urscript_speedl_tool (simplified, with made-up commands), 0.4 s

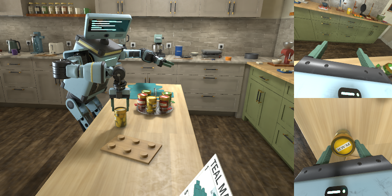R -148 446 1113, 0 100 0, 100 0 3, 72. L 211 303 1770, 91 27 -31, -33 1 -95, 94. Base. Camera 553, 0 32 95, 100 -1 0

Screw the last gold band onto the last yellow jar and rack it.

right: speedl(in_tool([0.000, 0.003, 0.001, 0.00, -0.01, 2.09]), a=5)
right: rq_move(121)
left: speedl(in_tool([0.000, 0.000, 0.000, 0.00, 0.00, 0.00]), a=5)
left: rq_move(38)
set_base([0.000, 0.000, 0.000])
